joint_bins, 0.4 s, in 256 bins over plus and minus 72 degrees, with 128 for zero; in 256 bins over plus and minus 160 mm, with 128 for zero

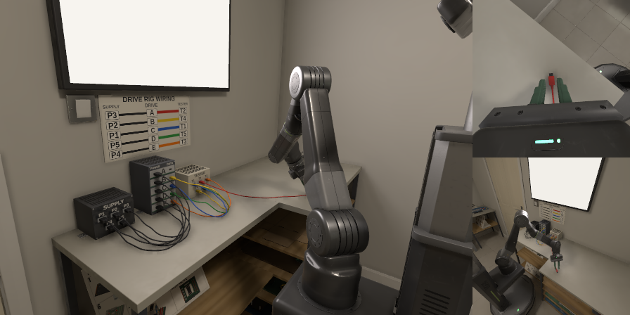R joints 43 37 95 -37 55 115, 300 -445 41, -35 -35 -87, -72 70 1, 23. Torso joints 330. Base. Camera -85 652 459, 56 -79 -25, -81 -59 2

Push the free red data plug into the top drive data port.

128 129 129 127 127 129 53 128 128 128 128
